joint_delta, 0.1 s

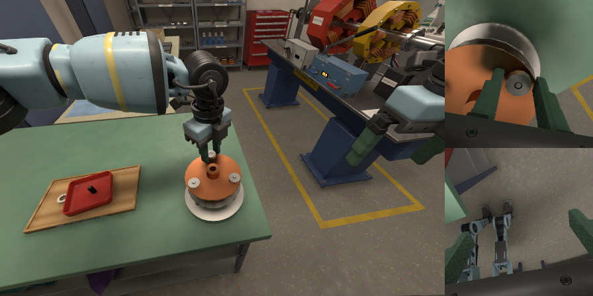R joints 129 64 -73 122 -68 111 -117, 376 -300 232, -1 0 -100, 0 -100 0, 110. L joints 133 13 -104 88 -72 81 120, 500 19 121, 0 0 -100, 74 -67 0, 35. Torso joints 419. Base. Camera 189 -3 449, 71 -2 -70, -3 -100 0

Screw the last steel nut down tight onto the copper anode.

R503501492501499496498500 L524493464501528472761500 T501 B500500500
